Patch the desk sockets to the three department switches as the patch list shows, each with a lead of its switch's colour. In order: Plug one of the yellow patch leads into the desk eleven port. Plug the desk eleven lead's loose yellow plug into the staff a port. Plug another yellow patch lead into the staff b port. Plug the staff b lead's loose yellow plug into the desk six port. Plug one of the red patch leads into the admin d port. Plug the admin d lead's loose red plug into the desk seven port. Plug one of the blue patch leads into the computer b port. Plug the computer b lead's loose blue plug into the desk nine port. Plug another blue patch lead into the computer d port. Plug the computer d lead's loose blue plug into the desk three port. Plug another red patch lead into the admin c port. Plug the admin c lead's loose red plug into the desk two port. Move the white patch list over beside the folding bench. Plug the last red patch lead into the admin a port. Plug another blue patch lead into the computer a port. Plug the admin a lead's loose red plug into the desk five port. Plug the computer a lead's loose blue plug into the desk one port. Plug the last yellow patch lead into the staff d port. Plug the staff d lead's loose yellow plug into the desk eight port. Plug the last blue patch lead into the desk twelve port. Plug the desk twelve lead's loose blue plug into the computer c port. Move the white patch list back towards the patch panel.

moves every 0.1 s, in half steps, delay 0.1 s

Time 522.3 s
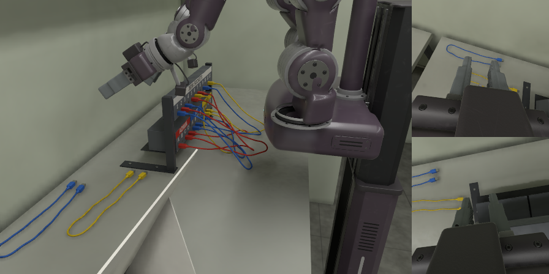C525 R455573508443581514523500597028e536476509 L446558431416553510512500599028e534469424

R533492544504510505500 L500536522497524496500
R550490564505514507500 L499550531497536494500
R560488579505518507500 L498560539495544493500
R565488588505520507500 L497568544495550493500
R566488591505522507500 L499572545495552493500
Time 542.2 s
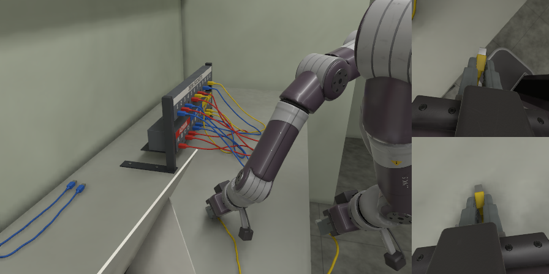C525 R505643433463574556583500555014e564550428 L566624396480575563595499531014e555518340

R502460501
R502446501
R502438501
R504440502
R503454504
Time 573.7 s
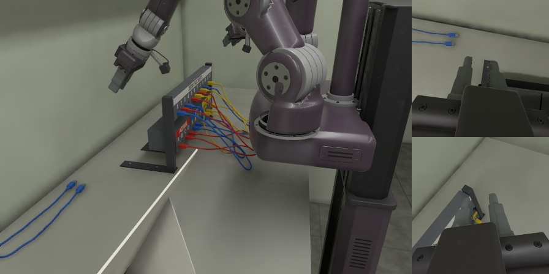C525 R522557600462553576589500545028e558470519 L435574487443581515526500597027e506480442

hold
hold
hold
L492502494498502504500
L477508488495504506500
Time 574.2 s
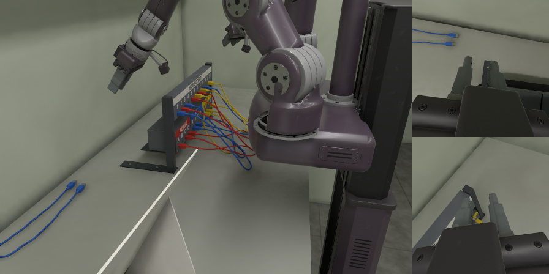C525 R521557600462553576589500545028e558470519 L434574487443581515526500597027e506480442

L453518482491506513500
L432528476487510520500
L416534474485516524500
L407536474485520528500
L406540476489524530500
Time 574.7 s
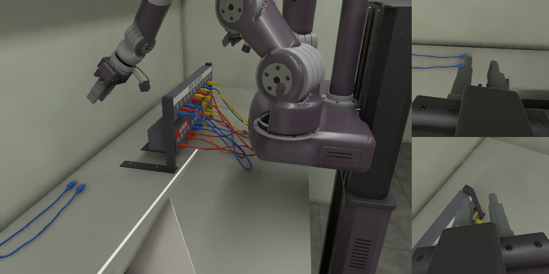C525 R521557600462553576589500545028e558470519 L417581482432572513535515593027e497488444

L410542482491530529500
L423544487498534526500
L437548492502538522500
L459554492506544514500
L483558489507546504500
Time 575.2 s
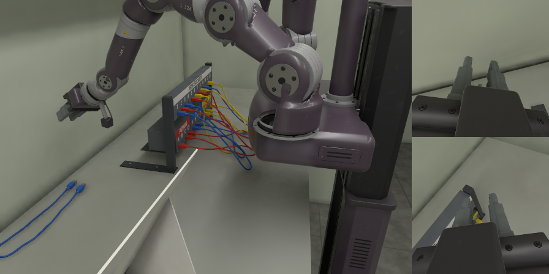C525 R521557600462553576589500545028e558470519 L396594480425556535556528578027e481505440

L508564477508546493500
L527568466506544485500
L542570450500538475500
L551568436493532469500
L552564426490526468500
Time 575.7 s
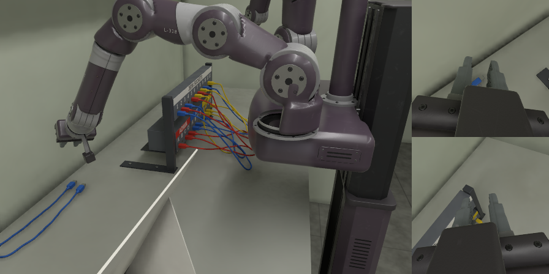C525 R521557599462553576589500545028e558470519 L402612472452563561585515551027e470518427

L550560422486518470500
L538560436487512477500
L523560460492508485500
L512548481
L504532493496500498500
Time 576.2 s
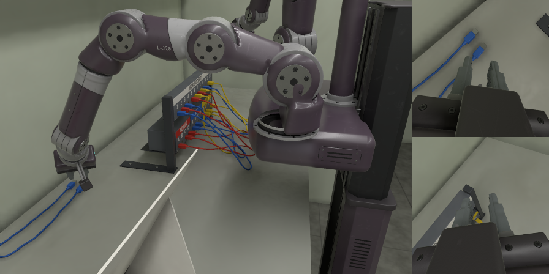C525 R521557599462553576589500545028e558470519 L411629457476576560593500538027e465526417

L502514496
L503502499
hold
hold
L498502504502504501500
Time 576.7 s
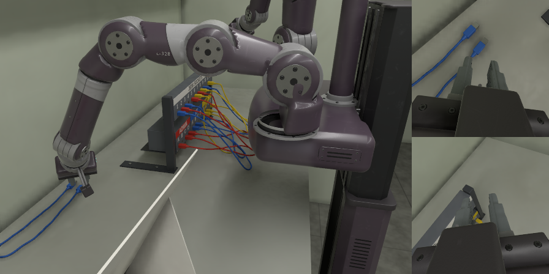C525 R521557599462553576589500545028e558470519 L412632456475577559592500538027e464529417

L494508511504508500507
L490520520508516502500
L489528526509520505505
L491532522507518504500
L493530517505514503500
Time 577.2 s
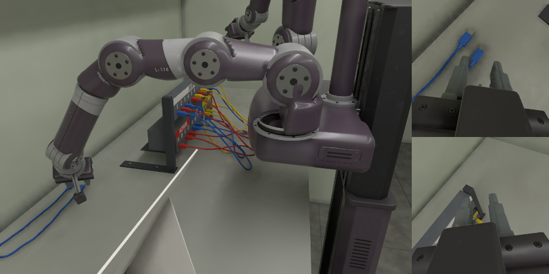C525 R521557599462553576589500545028e558470519 L409637461482573566596500526036e463538417

L497526510
L500522504
L501516503
L502510501
hold
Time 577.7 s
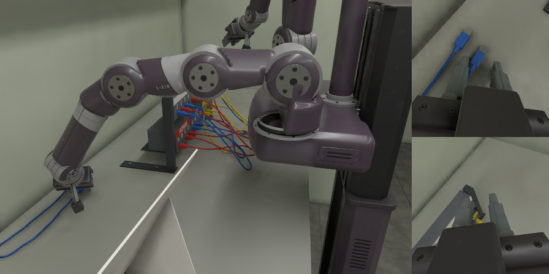C525 R521557599462553576589500545028e558470519 L409644463485572567598500522036e463549417

hold
hold
L499500502
L496504503
L496504503
L496502503
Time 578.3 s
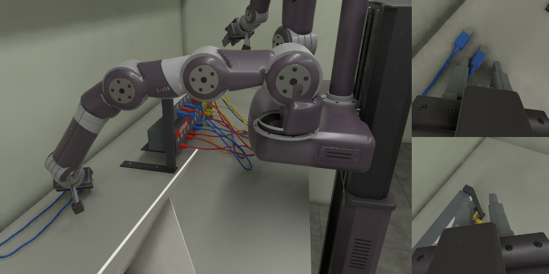C525 R521557599462553576589500545028e558470519 L408645463485572567598500522036e463551418

hold
hold
hold
L497500505
L497498510502500501464
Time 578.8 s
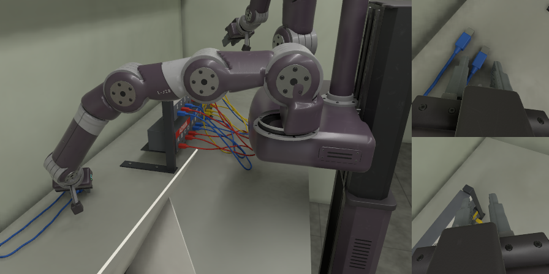C525 R521557599462553576589500545028e558470519 L408645464485572567598500522036e463552418

hold
hold
hold
L501498498
L501490498
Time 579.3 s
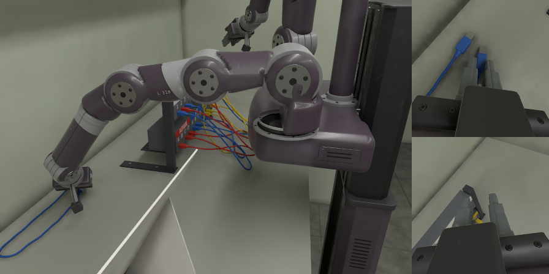C525 R521557599462553576589500545028e558470519 L407645465485572568598500522014e463552418

L501478498
L503460499
L503446499
L503438499
L503438499
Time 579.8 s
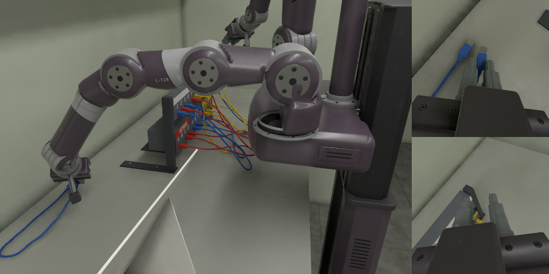C525 R521557599462553576589500545028e558470519 L407636465484572568598500522014e463544418

L503454499
L503472499
L503486499
hold
hold
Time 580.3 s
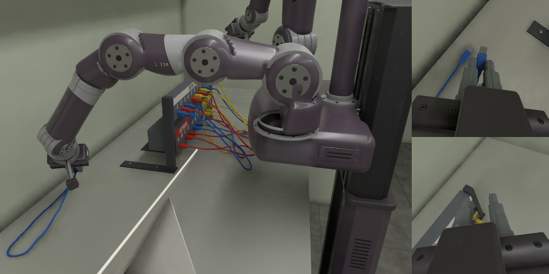C525 R521557599462553576589500545028e558470519 L407627465485572568598500522014e463535418

hold
B497500500
B489499500
B477497500
B465496500
B454495500
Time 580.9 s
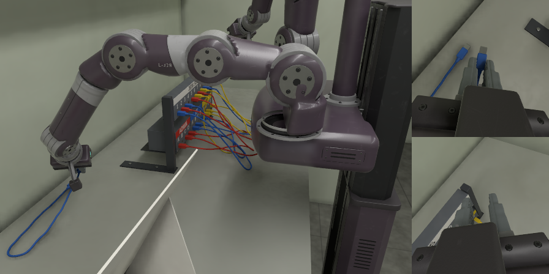C525 R523558599462553576589499545028e563470518 L409628465485572568598500522014e468534418

B446494500
B440493500
B437493500
B436493500
B438493499
